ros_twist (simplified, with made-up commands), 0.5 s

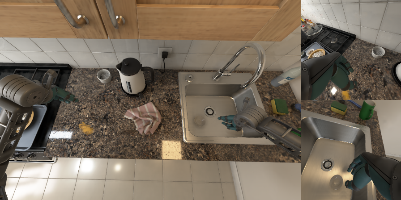R 421 -396 964, 28 42 -86, -27 -83 -49, 26, tips 15 26 124, 24 67 126, 6 68 125, -10 40 66. L 415 382 1138, 5 -41 -91, -44 -83 35, 28, tips 15 -25 125, 21 -68 125, 4 -68 125, -12 -69 121. Base. Head 5 67. Camera 218 5 1656, 39 3 -92, 9 -100 0

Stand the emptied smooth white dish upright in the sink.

right_twist: {linear: {x: -0.079, y: -0.005, z: 0.089}, angular: {x: 0.00, y: 0.00, z: 0.00}}
right_gripper: {position: 0.026}
right_thumb: {thumb_x: 0.000, thumb_y: 0.000, thumb_z: 0.000}
right_index: {index_x: 0.000, index_y: 0.000, index_z: 0.000}
right_middle: {middle_x: 0.000, middle_y: 0.000, middle_z: 0.000}
right_ring: {ring_x: 0.000, ring_y: 0.000, ring_z: 0.000}
left_twist: {linear: {x: 0.000, y: 0.000, z: 0.000}, angular: {x: 0.00, y: 0.00, z: 0.00}}
left_gripper: {position: 0.028}
left_thumb: {thumb_x: 0.000, thumb_y: 0.000, thumb_z: 0.000}
left_index: {index_x: 0.000, index_y: 0.000, index_z: 0.000}
left_middle: {middle_x: 0.000, middle_y: 0.000, middle_z: 0.000}
left_ring: {ring_x: 0.000, ring_y: 0.000, ring_z: 0.000}
cmd_vel: {linear: {x: 0.000, y: 0.000}, angular: {z: 0.000}}
head: {pan: 0.00, tilt: 0.00}
